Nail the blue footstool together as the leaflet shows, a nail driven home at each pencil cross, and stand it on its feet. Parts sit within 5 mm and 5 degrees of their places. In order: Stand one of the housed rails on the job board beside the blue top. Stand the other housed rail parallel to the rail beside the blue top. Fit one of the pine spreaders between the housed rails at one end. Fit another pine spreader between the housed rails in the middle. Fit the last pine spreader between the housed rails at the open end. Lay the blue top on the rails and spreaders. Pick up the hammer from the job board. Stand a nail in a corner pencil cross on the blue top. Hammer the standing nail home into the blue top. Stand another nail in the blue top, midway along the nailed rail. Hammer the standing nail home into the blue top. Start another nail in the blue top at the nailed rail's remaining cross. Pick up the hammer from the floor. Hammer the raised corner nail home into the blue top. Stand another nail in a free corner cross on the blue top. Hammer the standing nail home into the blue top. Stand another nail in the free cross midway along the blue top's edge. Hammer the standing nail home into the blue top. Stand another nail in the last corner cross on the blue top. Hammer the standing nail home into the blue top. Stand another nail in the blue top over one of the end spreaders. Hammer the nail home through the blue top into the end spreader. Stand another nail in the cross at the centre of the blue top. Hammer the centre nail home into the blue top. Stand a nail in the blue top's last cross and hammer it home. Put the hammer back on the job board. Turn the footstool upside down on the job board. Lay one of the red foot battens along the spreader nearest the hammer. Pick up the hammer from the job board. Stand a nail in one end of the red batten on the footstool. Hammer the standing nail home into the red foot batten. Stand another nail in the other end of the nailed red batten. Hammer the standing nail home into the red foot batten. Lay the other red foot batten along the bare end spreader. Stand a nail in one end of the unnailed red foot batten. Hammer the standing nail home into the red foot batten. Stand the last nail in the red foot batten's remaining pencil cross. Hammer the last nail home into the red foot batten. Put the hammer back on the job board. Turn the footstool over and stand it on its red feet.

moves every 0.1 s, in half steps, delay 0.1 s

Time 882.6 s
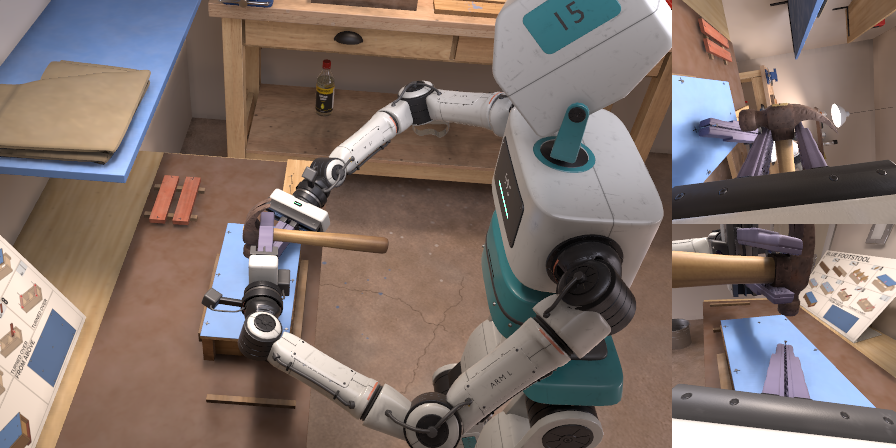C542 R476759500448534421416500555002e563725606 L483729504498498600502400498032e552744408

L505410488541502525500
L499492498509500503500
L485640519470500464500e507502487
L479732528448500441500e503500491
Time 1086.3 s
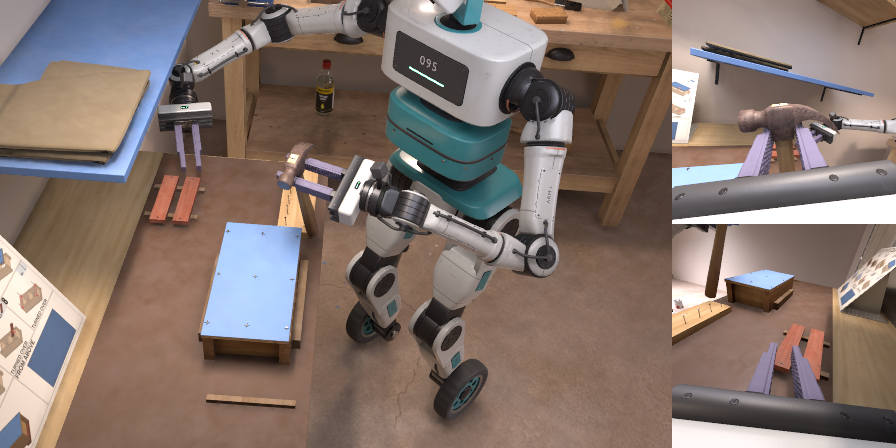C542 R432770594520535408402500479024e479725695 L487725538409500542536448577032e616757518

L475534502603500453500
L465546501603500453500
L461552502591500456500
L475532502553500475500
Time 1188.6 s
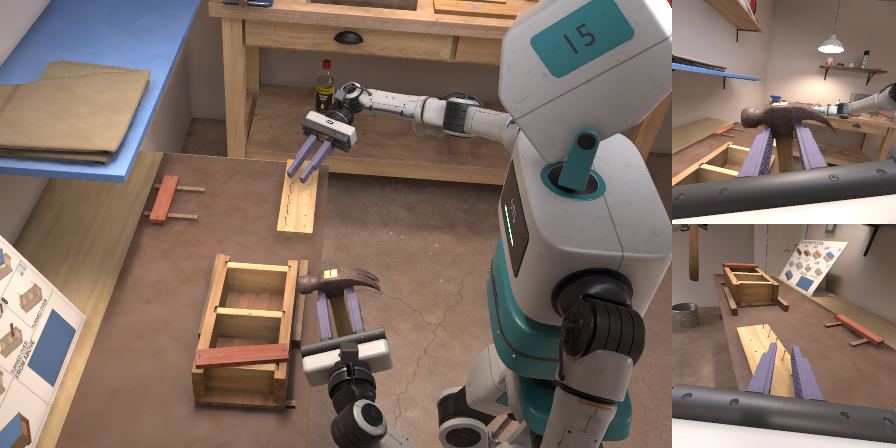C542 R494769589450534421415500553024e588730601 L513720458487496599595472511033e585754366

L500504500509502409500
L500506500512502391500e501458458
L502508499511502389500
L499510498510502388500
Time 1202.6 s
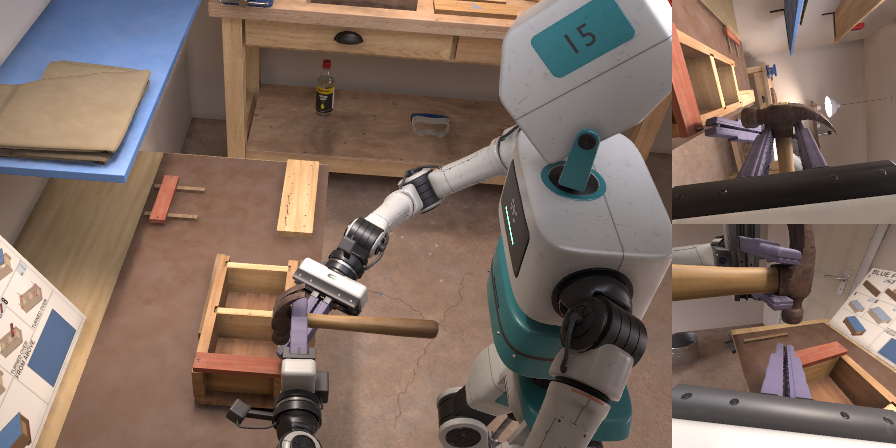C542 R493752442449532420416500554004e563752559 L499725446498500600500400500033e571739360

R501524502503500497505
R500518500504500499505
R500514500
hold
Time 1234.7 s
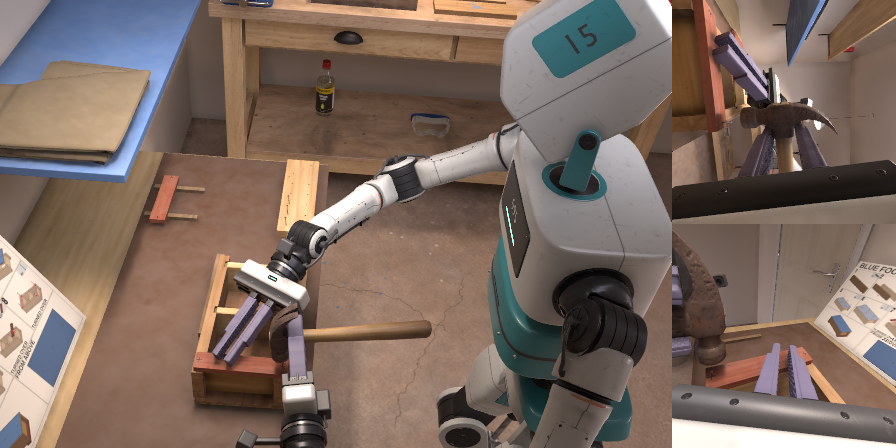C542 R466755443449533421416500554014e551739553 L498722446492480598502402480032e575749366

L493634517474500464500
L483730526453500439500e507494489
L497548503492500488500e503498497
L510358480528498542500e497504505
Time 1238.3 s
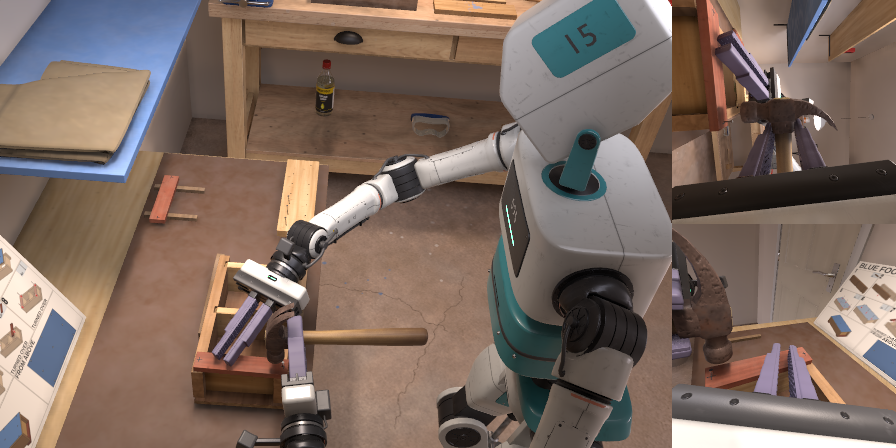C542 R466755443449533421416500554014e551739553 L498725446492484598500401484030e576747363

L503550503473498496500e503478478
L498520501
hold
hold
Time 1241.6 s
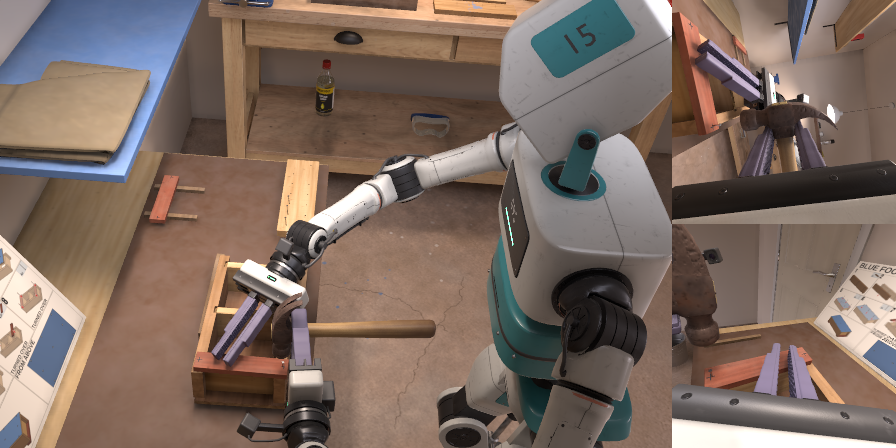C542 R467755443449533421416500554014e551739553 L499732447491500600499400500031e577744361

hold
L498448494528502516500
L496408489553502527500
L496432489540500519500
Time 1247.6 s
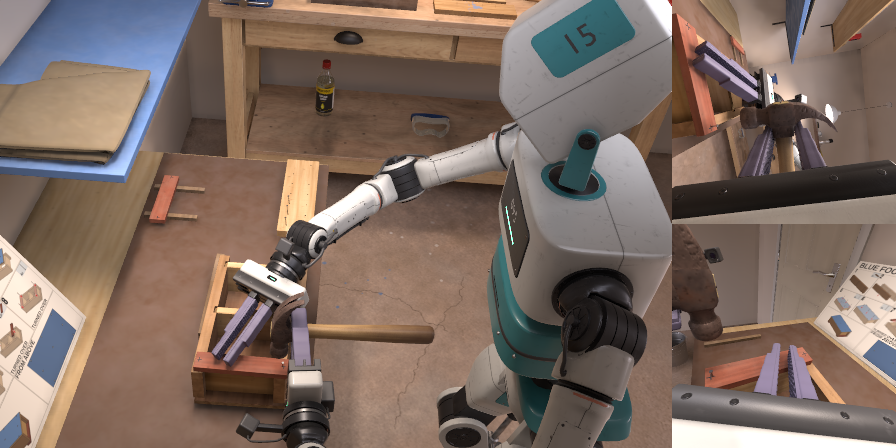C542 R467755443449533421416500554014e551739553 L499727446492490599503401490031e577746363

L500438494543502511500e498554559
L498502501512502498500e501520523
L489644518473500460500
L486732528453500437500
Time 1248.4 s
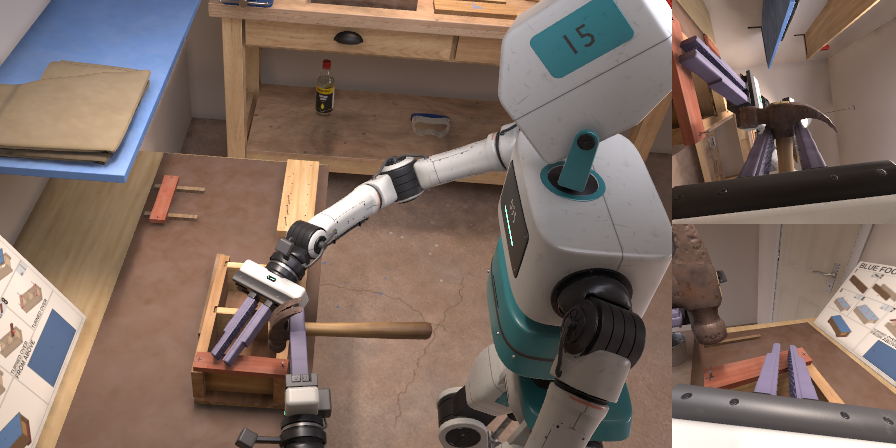C542 R467755443449533421416500554014e551739553 L499721445493473596507404474031e576753369

L493632517474500464500
L485730526455500439500e516496484
L497546503494500487500e505498496
L507360481528498542500e491504511
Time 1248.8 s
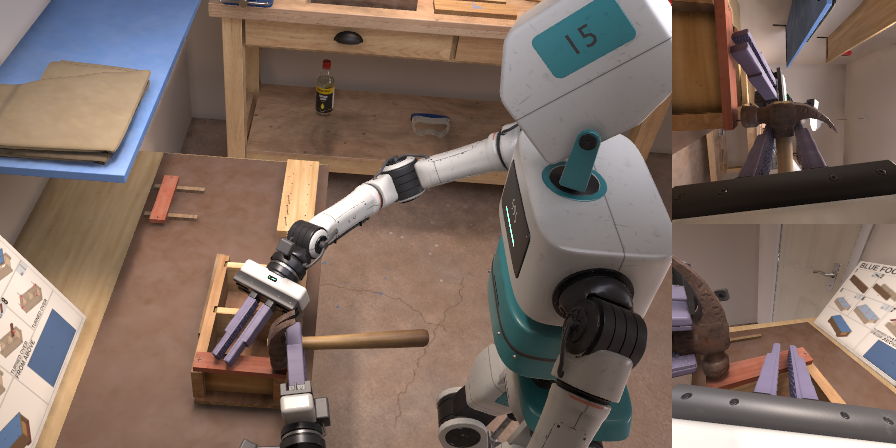C542 R468755443449533421416500554014e551739553 L498741448490488599489401487031e578752368

L506332479537500543500
L508442493509500514500
L492630515474500464500
L485728526455500439500e514494485
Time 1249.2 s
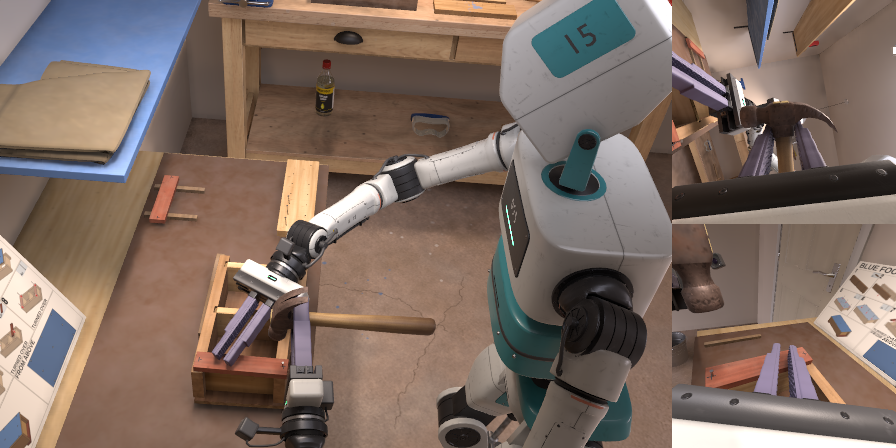C542 R467755443449533421416500554014e551739553 L498732447491482598496402482031e578753369

L497546503492500488500e505498496
L509360482526498542500e490504509
L505332477537500545500e484508516
L506440492511502515500e491498505
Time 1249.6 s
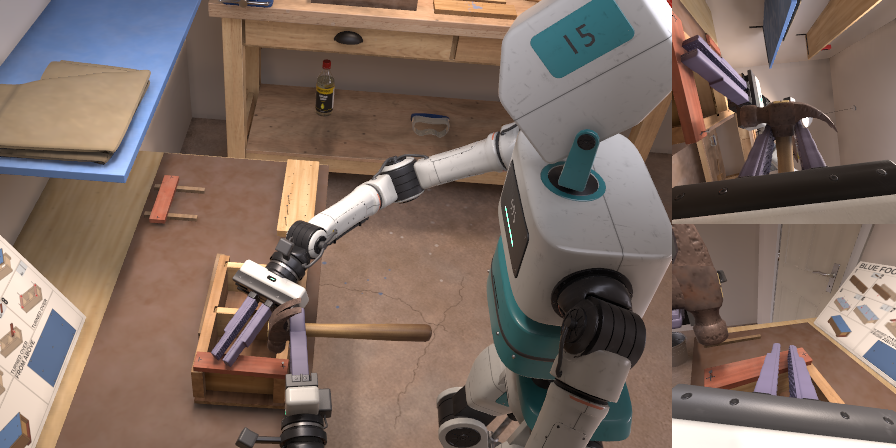C542 R466755443449533421416500554014e551739553 L499721446493474596507404474031e576753369

L492628515476500464500e515498489
L485730526455500439500e518494484
L497548505492500488500e507500496
L507360483526498542500e491506511
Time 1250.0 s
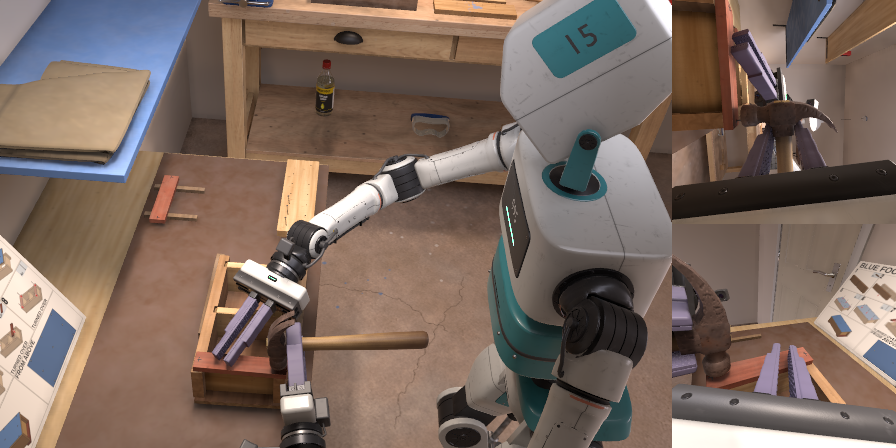C542 R468755443449533421416499554014e551739553 L498741448490489599489401488031e578752368

L505332477537500543500e485508517
L508440491511500513500e493498504
L493630517476500466500e517498488
L485730526455500439500e514494485
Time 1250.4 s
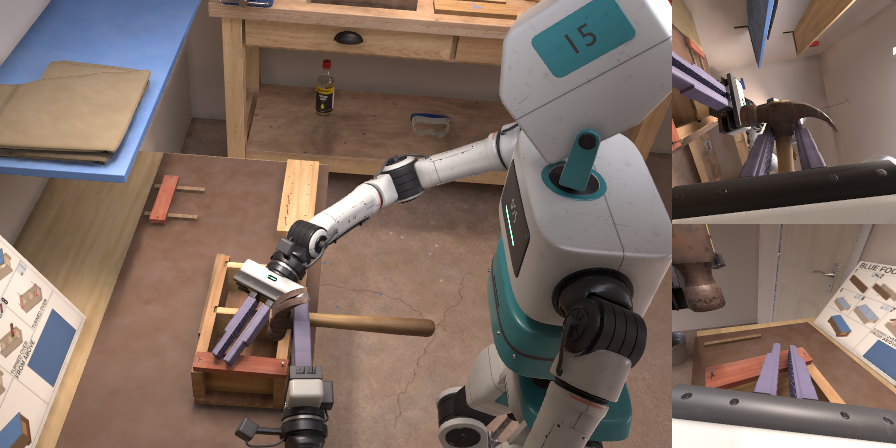C542 R467755443449533421416500554014e551739553 L498732447491482598496402481031e578753368

L497548503492500488500e505500496
L507360481526498542500e490504509
L505332477537500543500
L508440491511500513500
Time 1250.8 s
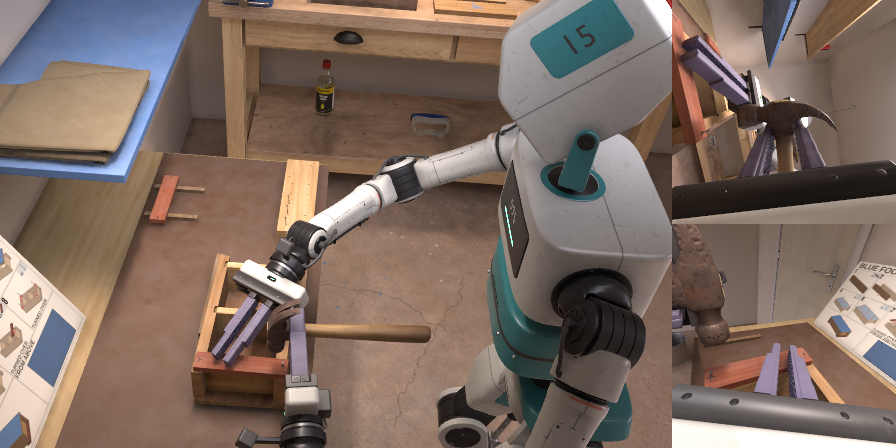C542 R466755443449533421416500554014e551739553 L499721446493473596506404474030e576753369

L493630517474500464500
L485730526453500439500e514494485
L497548503493500490500e505498496
L509360481528498542500e490504509
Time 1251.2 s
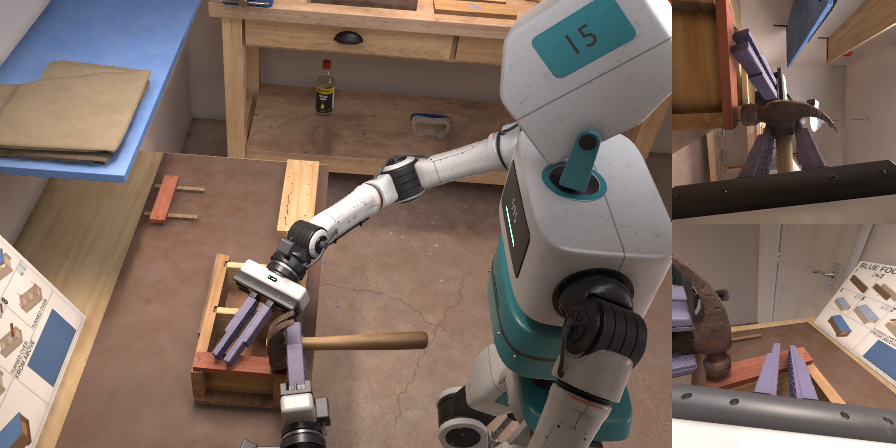C542 R468755443449533421416500554014e551739553 L498741448490489599489401488030e578752368

L505332477537500543500
L506442494509502514500
L493630517474500464500
L485728526455500439500e516494484
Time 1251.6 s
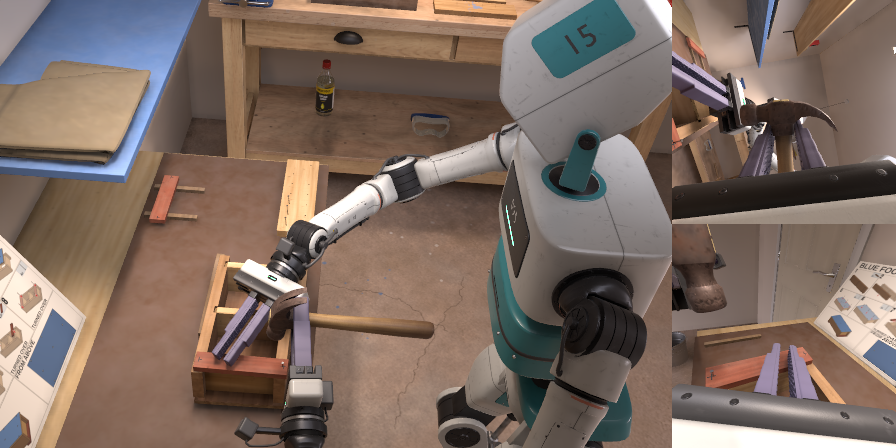C542 R467755443449533421416500554014e551740553 L498732447491483598496402482030e578753368

L497546503494500489500e505498496
L507360481528498542500e491504511
L505332477537500543500
L508442491509500514500
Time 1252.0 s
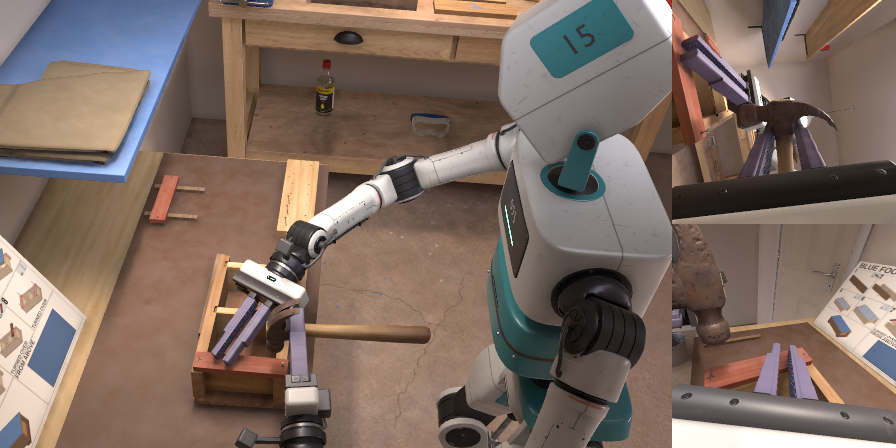C542 R467755443449533421416500554014e551739553 L499721446494473596506404473030e576753369

L493632517474500464500
L485730526453500439500e514494485
L497546503493500490500e505498494
L507368481523498541500e490498503
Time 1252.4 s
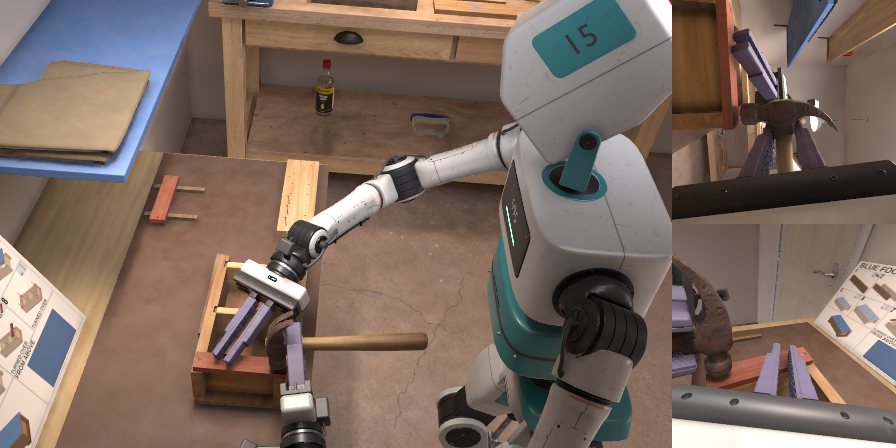C542 R468755443449533421416500554014e551739553 L498741448490489599489401488030e578752368

L503378484505500534500e488478483
L508498499458500505500e489448453
L503546503462498493500e499464465
L497518499e498486488
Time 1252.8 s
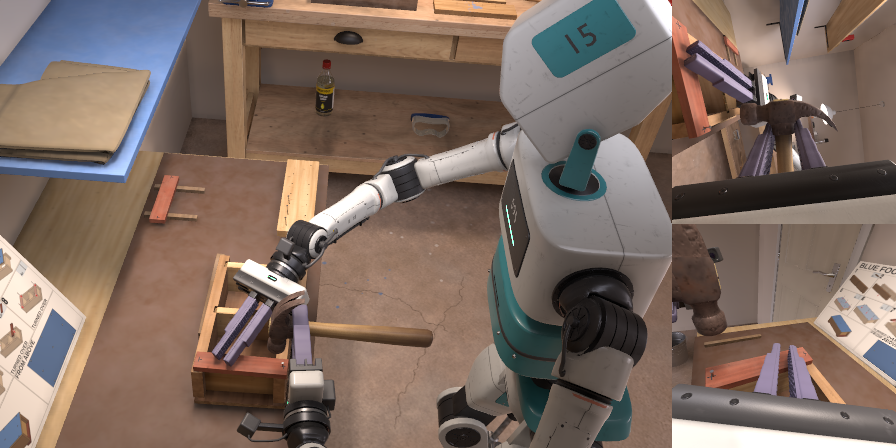C542 R467755443449533421416500554014e551739553 L499731447491500600501400500030e577746362

hold
hold
L500480500496500547500
L500464500492500595500
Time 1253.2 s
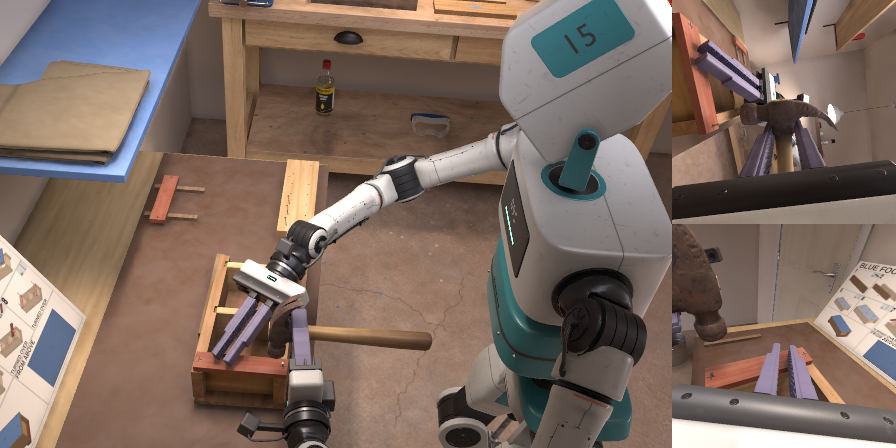C542 R467755443449533421416500554014e551739553 L499730446491500600514401501030e576746362

L500464500491500612500
L498472501491500610500e489518525
L498478501491500610500e489516525
L500482500491500604500e491516524
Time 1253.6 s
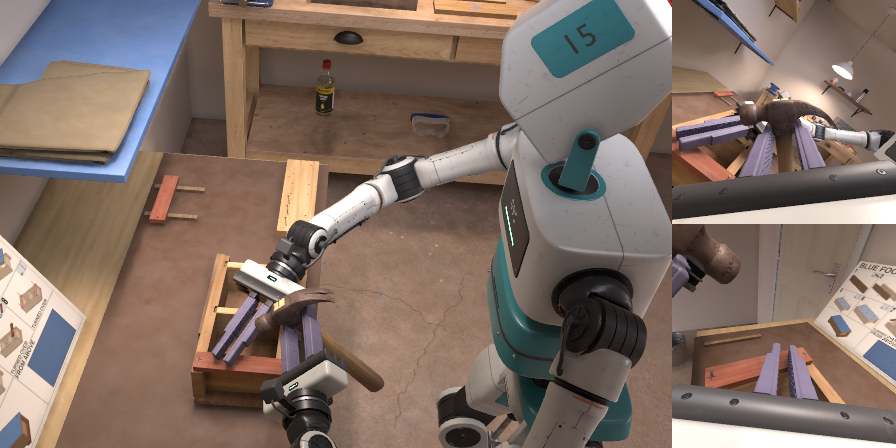C542 R467755443449533421416500554014e551739553 L499724446491500600584446508030e574750368

L500488500495500564500
L500496500499500523511
hold
hold
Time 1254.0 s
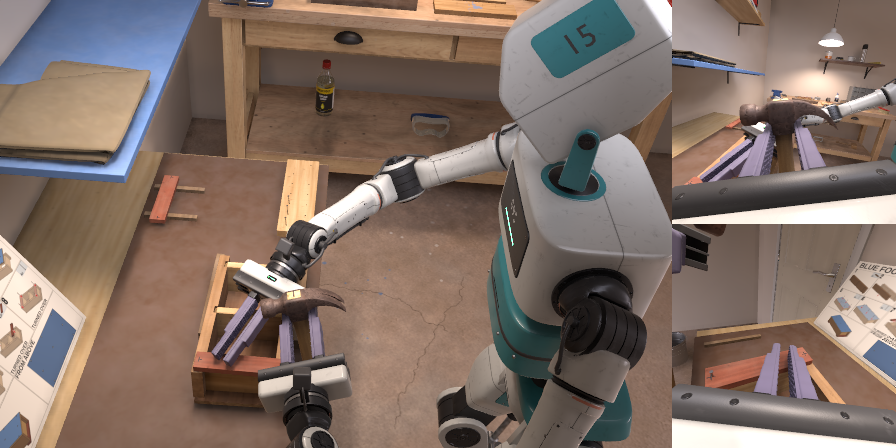C542 R467755443449533421416500554014e551739553 L499723446491500600596473509030e574752370

hold
L498498501500500500460
L500500500500500500460
L500500500500500500460
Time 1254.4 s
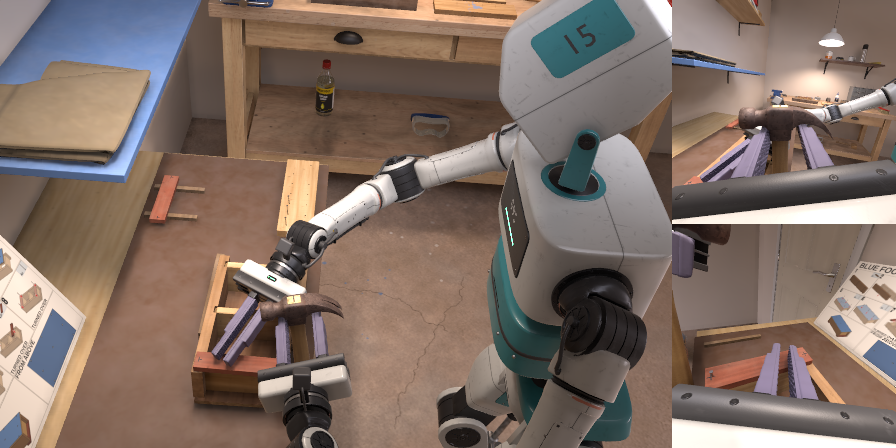C542 R467755443449533421416500554014e551739553 L499723447491500600596473509041e574752370

hold
L497498499500502500490
L497498499500500500490
L500500500501500491490
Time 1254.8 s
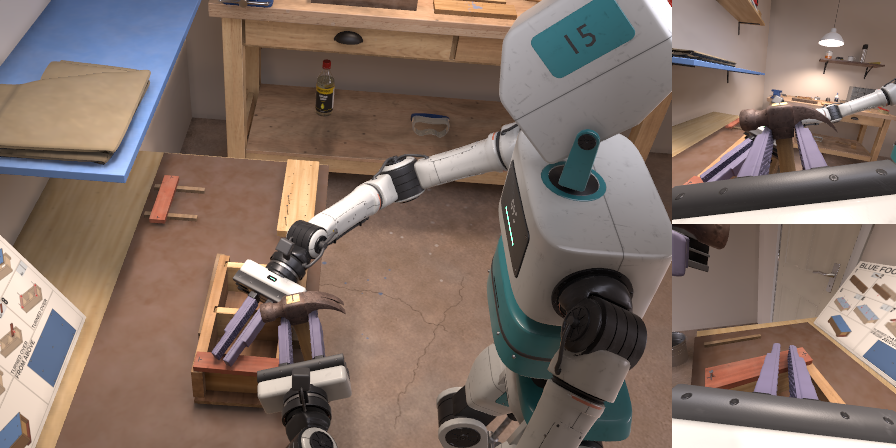C542 R467755443449533421416500554014e551739553 L499723446491500600596473509032e573752370

L502506499504500453500
L500512500508500412500
L498516501510500392500
L500520500510500388500e510478472
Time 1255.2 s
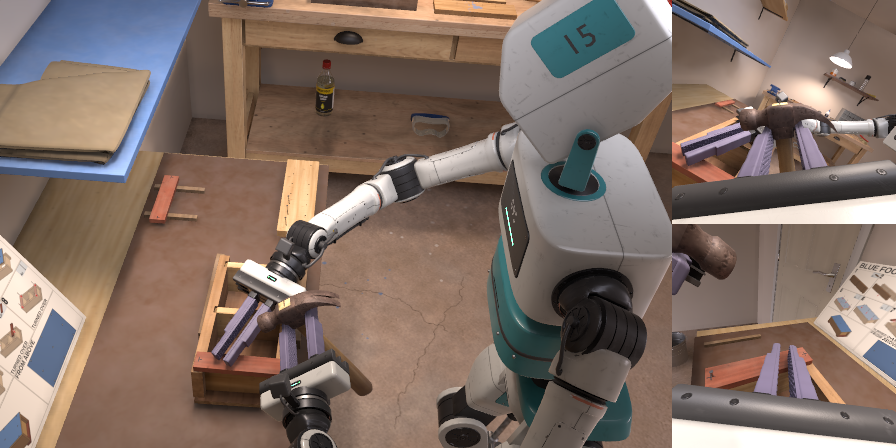C542 R467755443449533421416500554014e551739553 L499726447491500600566425506032e575749367

L500528500510500388500e510478472
L499534498509500396500e510482478
L499522498505500436500
L500506500502500479500
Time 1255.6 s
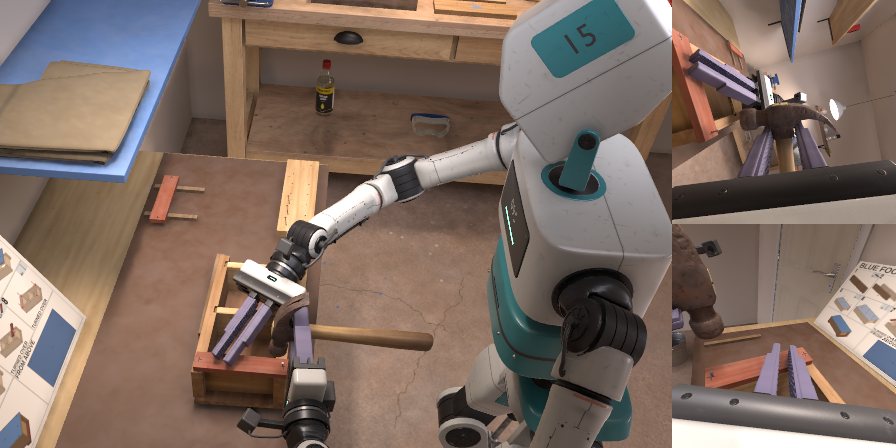C542 R467755443449533421416500554014e551739553 L499732446491500600501400500032e576745362

hold
hold
L499450496530500509500
L497410490554502517500
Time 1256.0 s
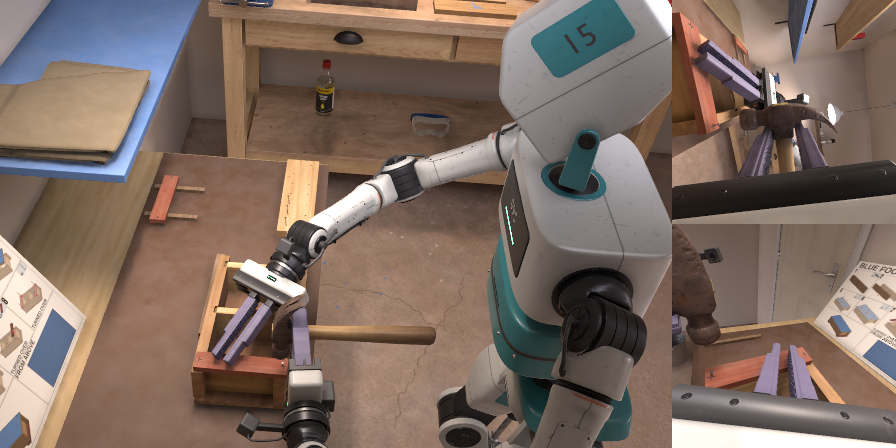C542 R467755443449533421416500554014e551739553 L499727446492491599503400492032e577748364

L497436490540502513500
L498500501510500499500
L489642518473500462500e516496484
L486732528453500437500e512490479
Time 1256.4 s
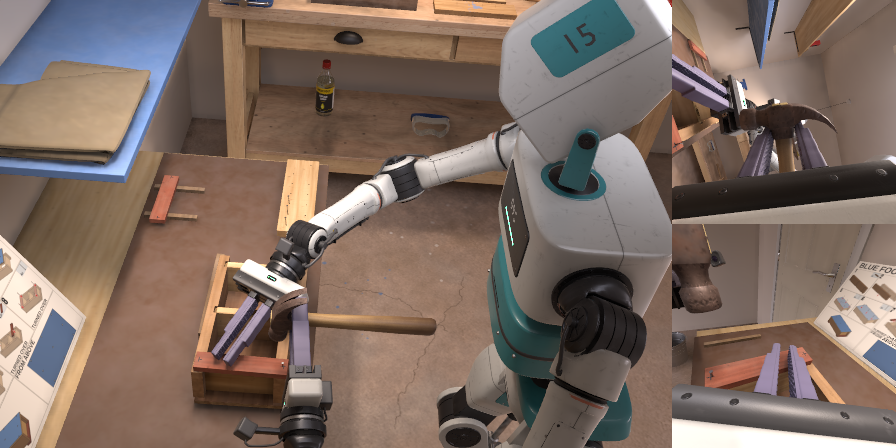C542 R467755443449533421416500554014e551739553 L498732447491484598497401484032e577752367

L497548503491500486500
L509358482525498540500
L507332481535500544500
L506442494509500514500
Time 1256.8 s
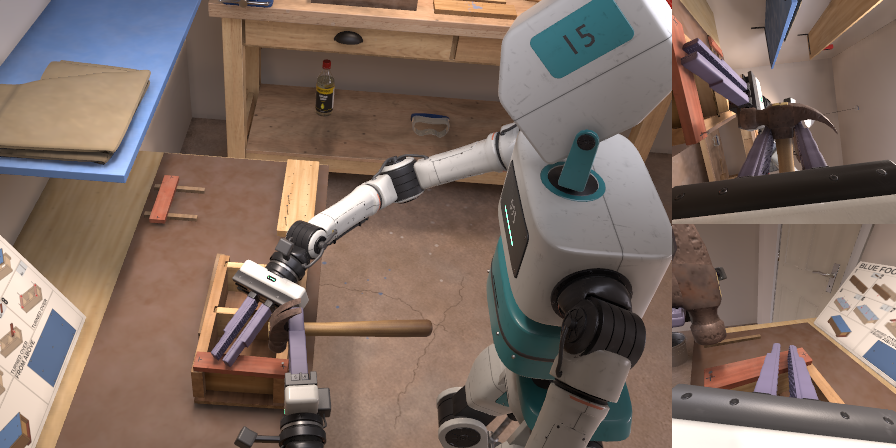C542 R467755443449533421416500554014e551739553 L498721445493476597507403476032e576752369

L492632515475500466500e514494485
L485730526456500441500e512492484
L497548503494500487500e505500496
L509358482525498540500e492504509
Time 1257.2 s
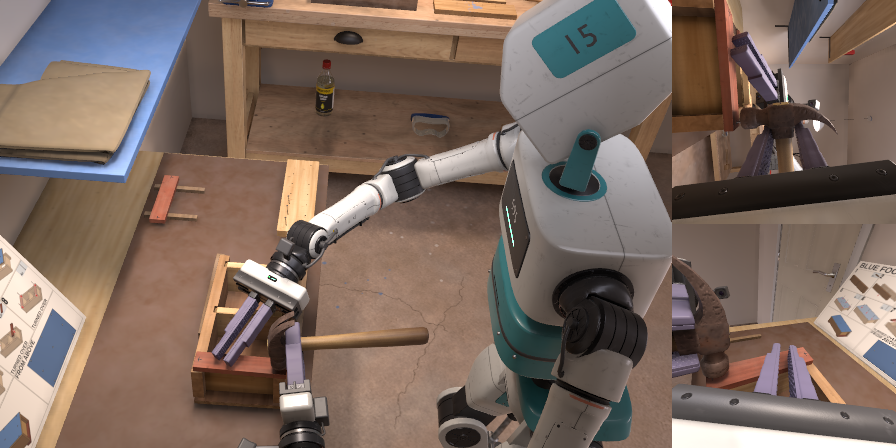C542 R467755443449533421416500554014e551739553 L498741448490491599490401490032e578751367

L507330481535500544500e488506514
L506442494511502513500e492498502
L492632515476500464500e513498489
L484730524455500439500e513494488
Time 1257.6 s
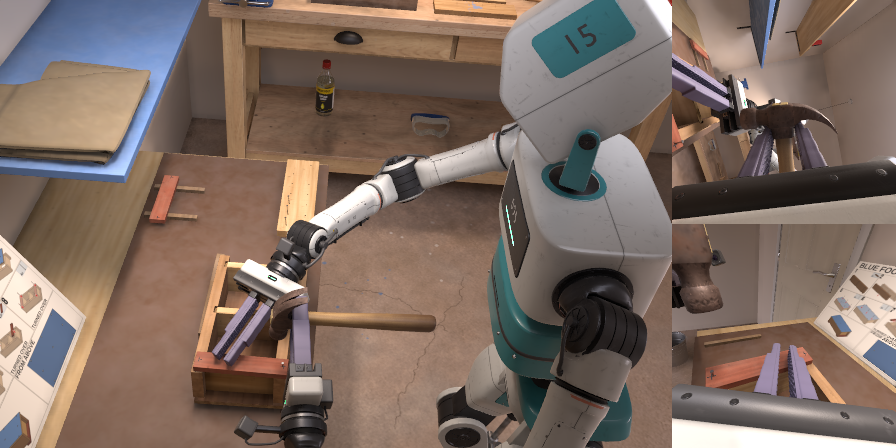C542 R467755443449533421416500554014e551740553 L498732447491485598496401484032e577751367

L497548503492500488500e506500498
L509358482526498542500e494504508
L506330479535500544500
L506442492509500514500
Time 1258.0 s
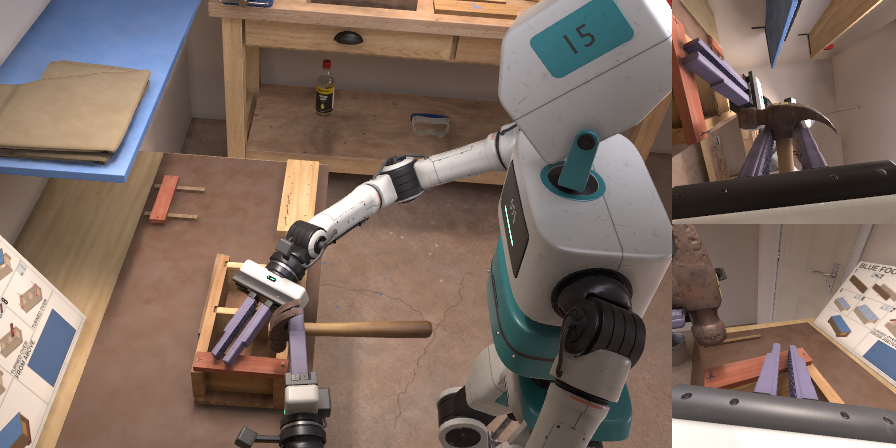C542 R467755443449533421416500554014e551739553 L498721445493476597507403477032e576751368

L493632517476500466500
L485730526456500441500e513496488
L497548505492500488500e505498494
L509358481527498540500e494502506
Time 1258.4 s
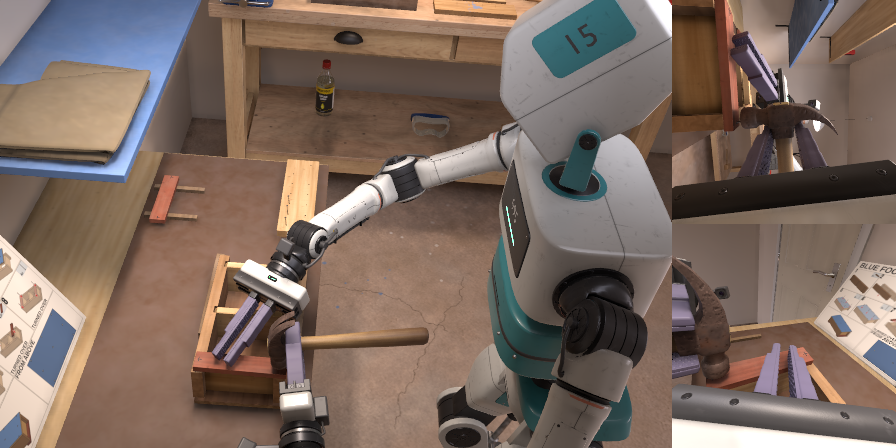C542 R467755443449533421416500554014e551739553 L498741448490491599490401490032e578751367

L507330477537500543500
L506440492509500516500
L493632517475500466500
L485730526455500439500e511494488
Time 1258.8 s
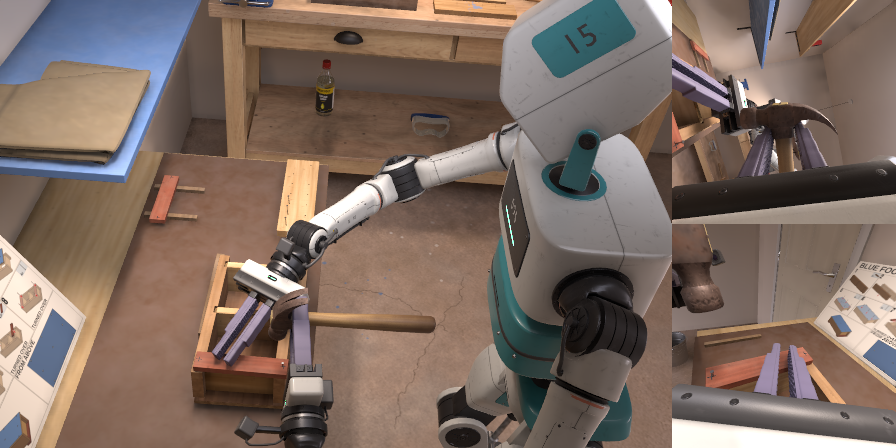C542 R467755443449533421416500554014e551739553 L498732447491485598497401484032e577752367

L497548503493500485500e505498494
L509358481528498542500e492504507
L505330477535500544500
L506440492509500514500
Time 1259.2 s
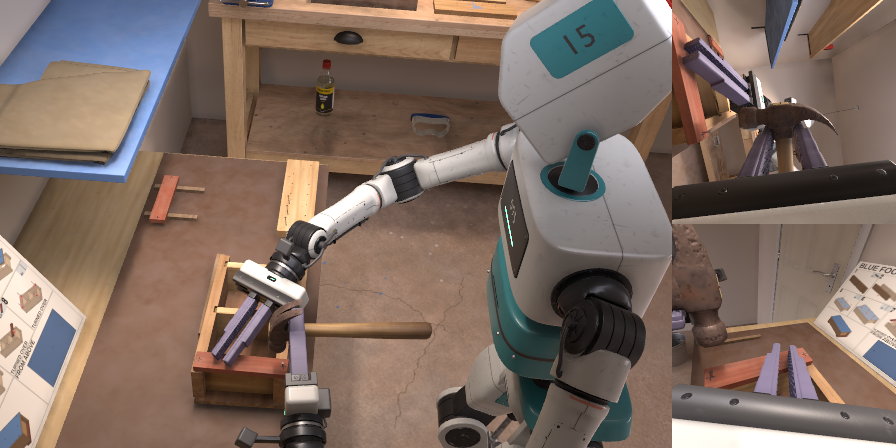C542 R467755443449533421416500554014e551739553 L498721445493476597507403476032e576751368

L493630517475500466500
L485728526456500441500e512496490
L497548503494500487500e505498496
L509358481528498542500e494502506
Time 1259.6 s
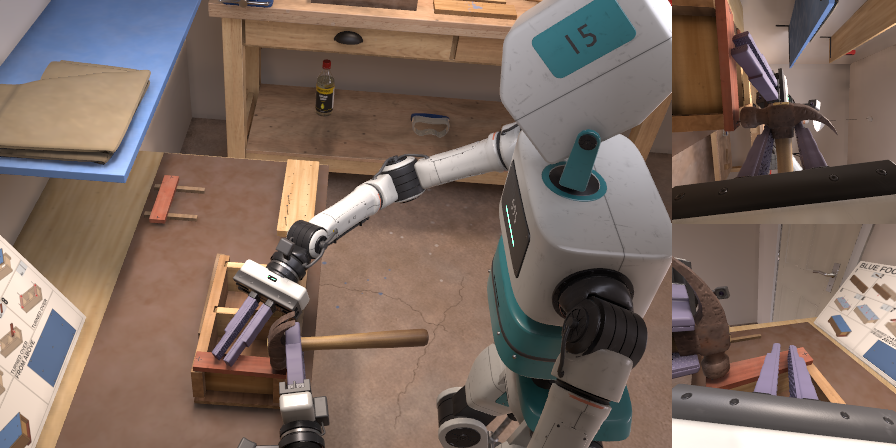C542 R467755443449533421416500554014e551739553 L498741448490491599490401490032e578751367

L508330479535500544500e487506512
L506440494509500514500e492498502
L493632517474500464500e513498489
L484730524455500439500e511494488
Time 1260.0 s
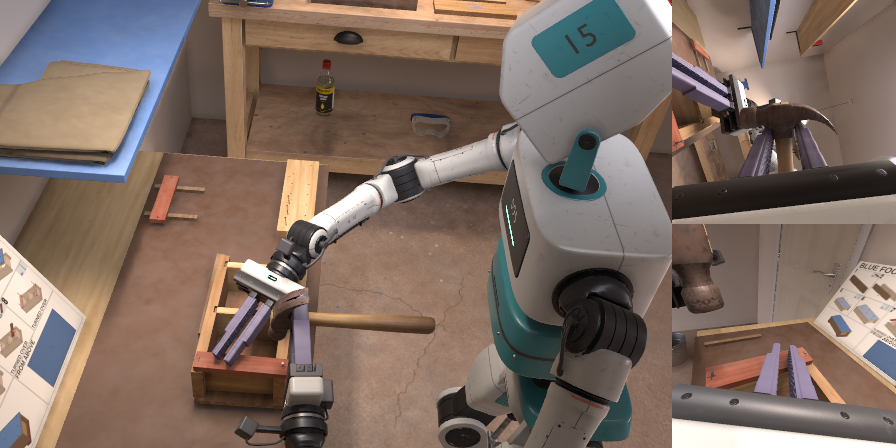C542 R467755443449533421416500554014e551739553 L498732447491485598497401485032e577751367

L497546503494500487500e504500499
L507356483526498542500e492504509
L506330479535500544500e488508514
L506442492511500513500e492498502
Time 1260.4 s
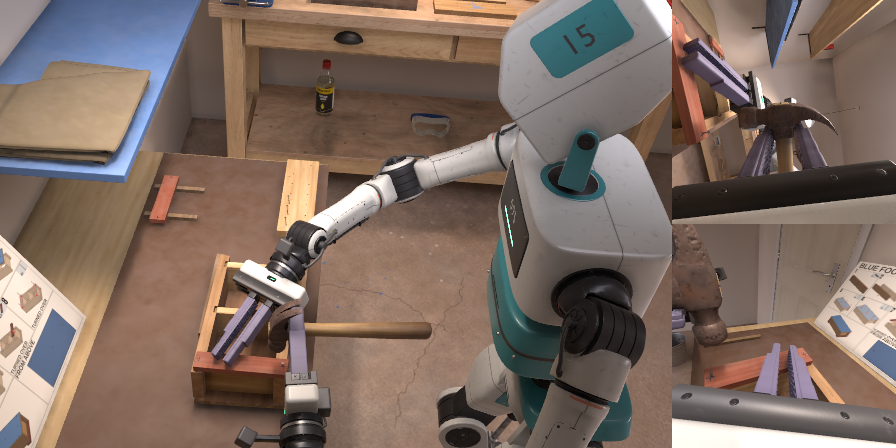C542 R467755443449533421416500554014e551739553 L498721446493476597507403477032e576751368

L492632515476500466500e513498489
L485728526456500441500e511494488
L497548503492500488500e506500498
L509364482521498540500e494500502
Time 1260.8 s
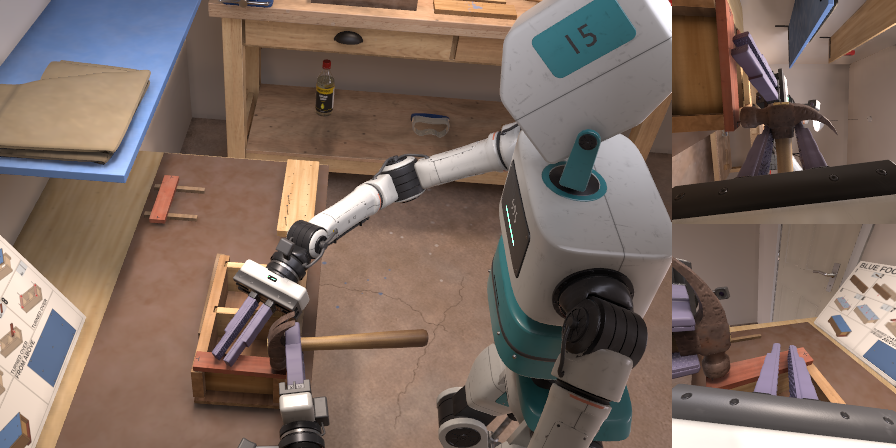C542 R467755443449533421416500554014e551739553 L498741448490491599490401490032e578751367

L508376485506500534500
L508498499465500503500
L503548503468498491500
L498520501
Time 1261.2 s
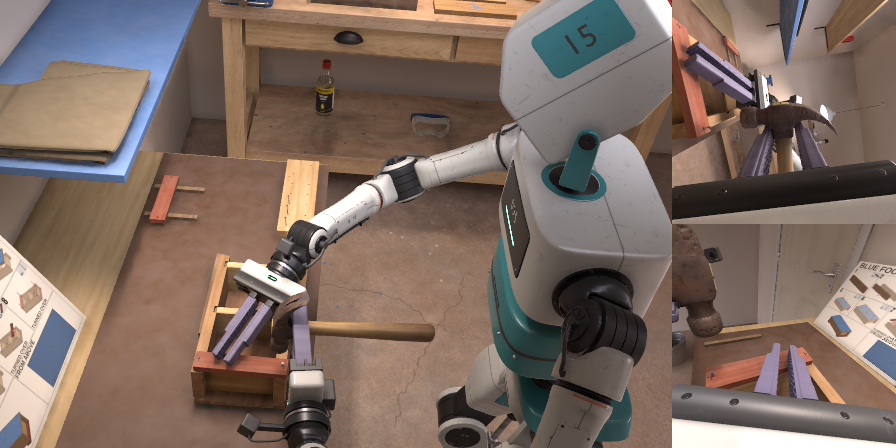C542 R467755443449533421416500554014e551740553 L499731446490499600500400499032e577746361

hold
hold
L500450494527504504500
L501412489547504510500
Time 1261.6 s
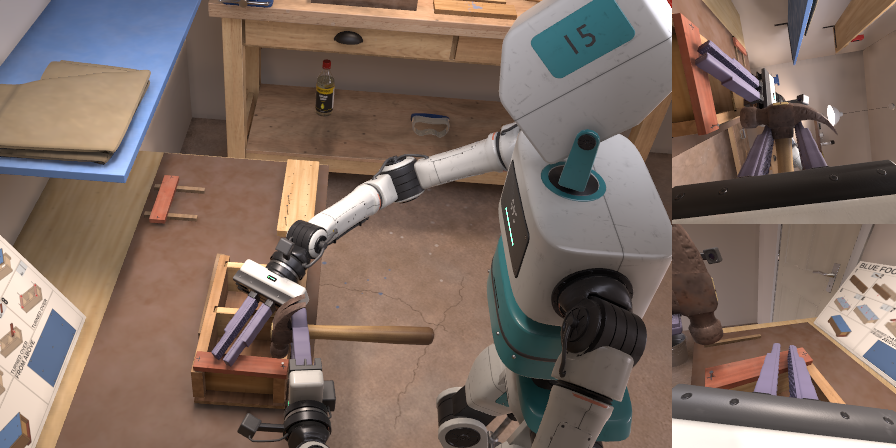C542 R467755443449533421416500554014e551739553 L499728446492492599502400492032e576747363

L499436492536502507500
L498502501510500497500
L489642518473500462500e508492487
L485730526453500439500e505488484
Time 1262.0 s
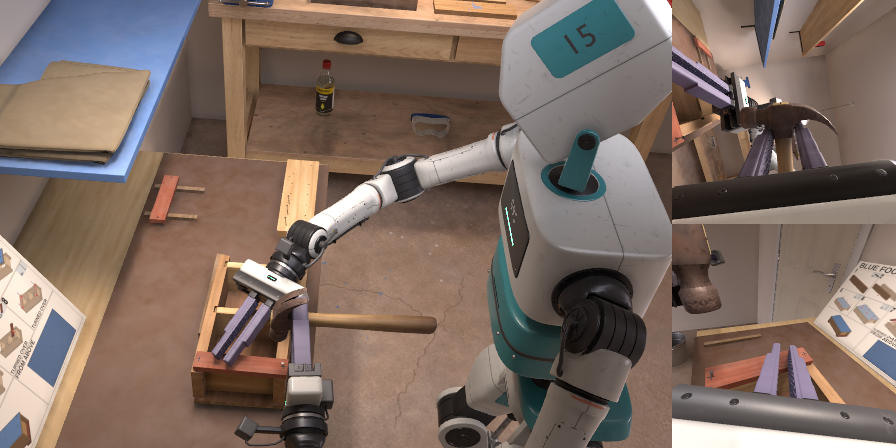C542 R467755443449533421416500554014e551739553 L498732447491486599493401486032e577750366

L497550503491500486500e503498497
L509360482523498539500e495502504
L508332479533500544500e488504510
L508442493509502516490e492498502
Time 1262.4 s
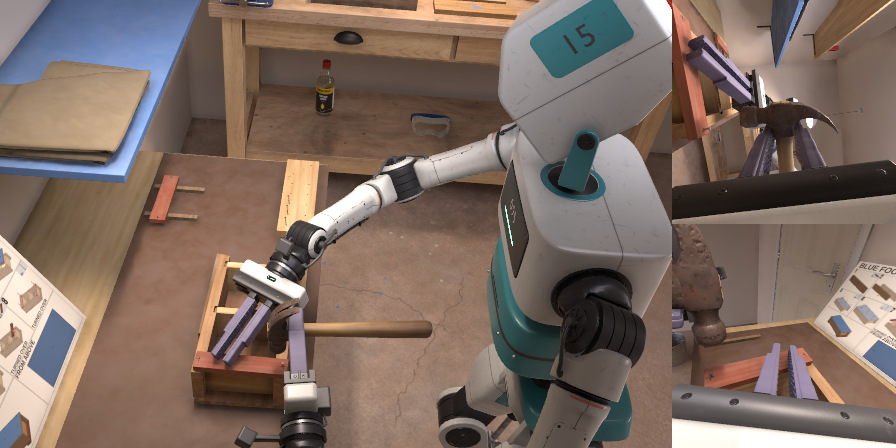C542 R467755443449533421416500554014e551739553 L498721445493478597504402478031e576750367

L493632517474500464490e510496491
L483730526455500439490e507494489
L497548503492500488500
L509358481525498540500
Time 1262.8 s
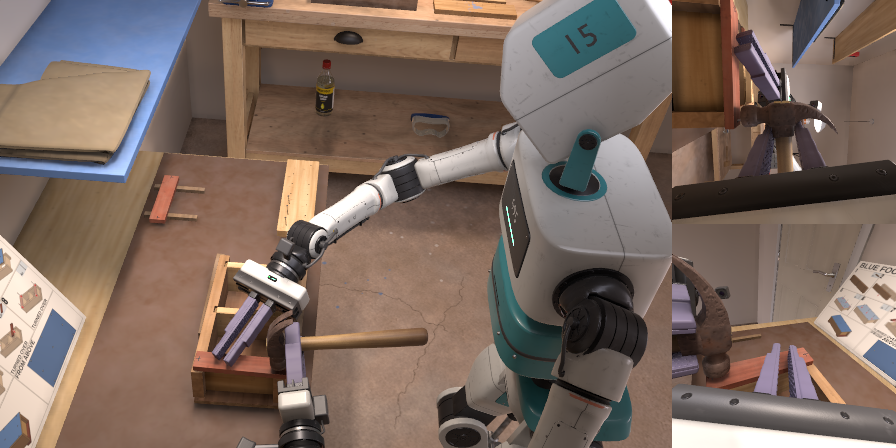C542 R467755443449533421416500554014e551739553 L498741448490493599486401492031e577750366

L507330477535500544500
L508442491509502514500
L493632517474500464500e511494488
L485730526455500439500e508492487
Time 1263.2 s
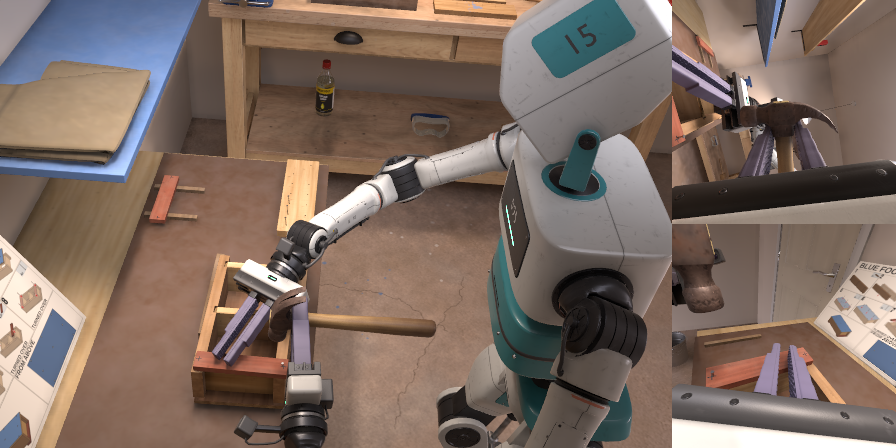C542 R467755443449533421416500554014e551739553 L498733447491488599493401487030e577750366

L497548503494500487500e503500497
L509358481526498542500e497502505
L507330477535500544500e490504509
L506442492511500513500e494498502
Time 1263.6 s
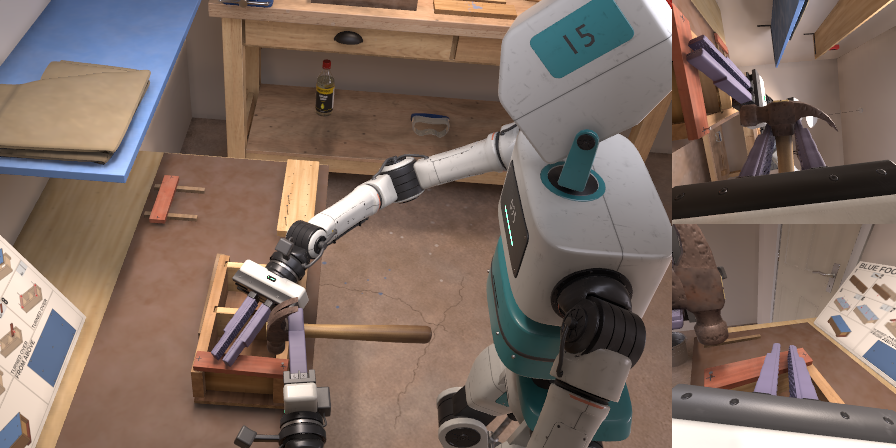C542 R467755443449533421416500554014e551739553 L498721445493479597503402479030e576750366

L491632518476500466500e512498492
L485730526454500441500
L497546503492500488500
L510358480528498542500e497504505
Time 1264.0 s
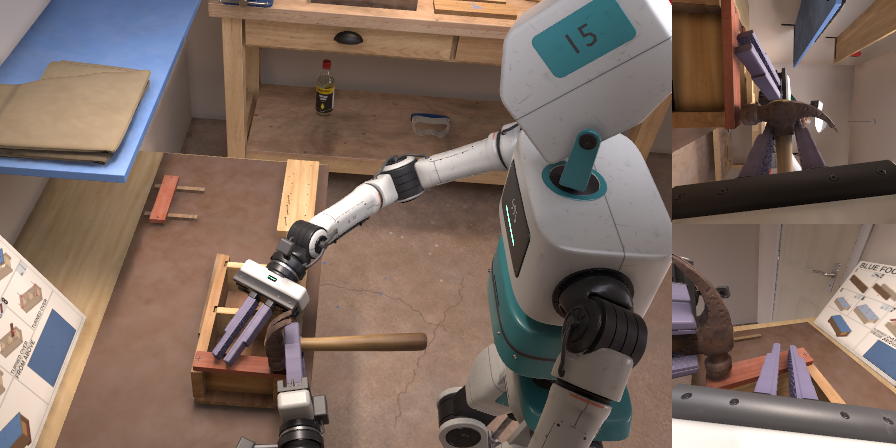C542 R467755443449533421416500554014e551739553 L498741448490494599486401492030e577750366

L508330479537500543500
L506442494509500514500
L491630518474500464500
L484730524455500439500
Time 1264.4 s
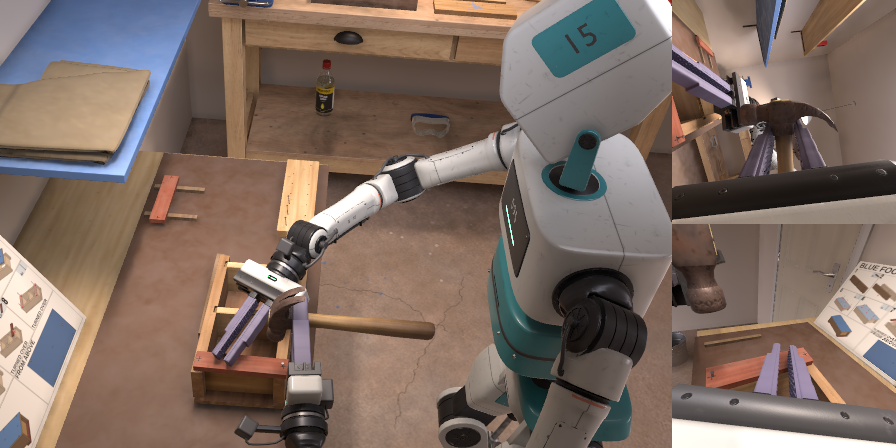C542 R467755443449533421416500554014e551739553 L498733447491488599493401487030e577750366

L499548503492500488500e503500497
L510358480526498542500e496500501
L508330479535500544500e490504507
L506442494511502513500e492498502
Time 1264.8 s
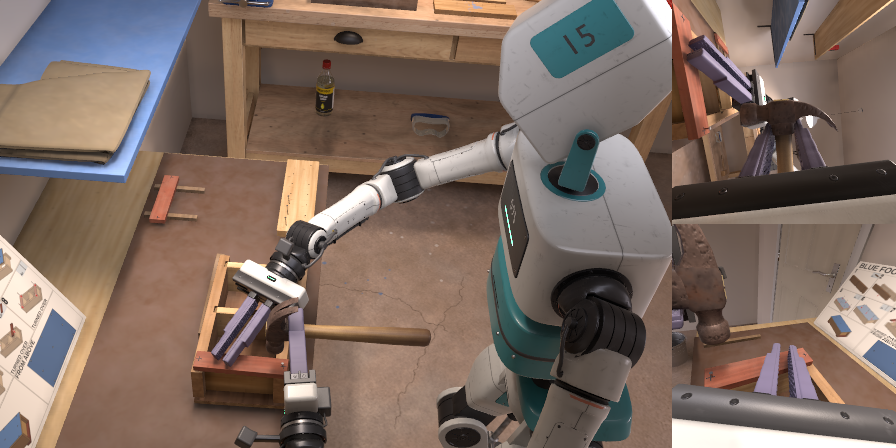C542 R467755443449533421416500554014e551739553 L498721445493479597503402479030e576750366

L491630518476500466500e510498493
L484728524454500441500e508494491
L499548503492500488500e505500496
L509358481526498542500e497502505
